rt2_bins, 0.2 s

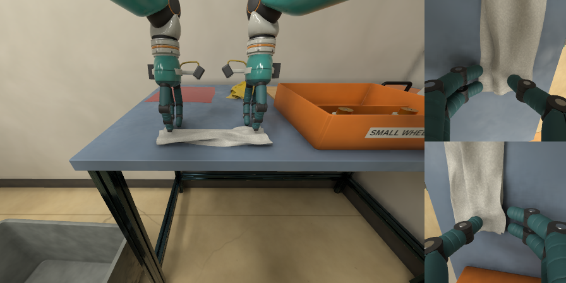R 559 -105 32, -22 1 -98, 98 -1 -22, 30, tips 0 -24 145, 12 23 146, -12 23 146. L 557 100 29, -22 0 -98, -98 1 22, 30, tips 0 24 146, 12 -23 147, -12 -23 147. Base. Head 0 32. Camera 198 0 199, 85 0 -53, 0 -100 0

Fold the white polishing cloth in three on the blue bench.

0 130 128 128 128 122 128 194 128 128 128 128 128 128 128 128 128 131 128 128 128 120 128 194 128 128 128 128 128 128 128 128 128 128 128 128 128 128
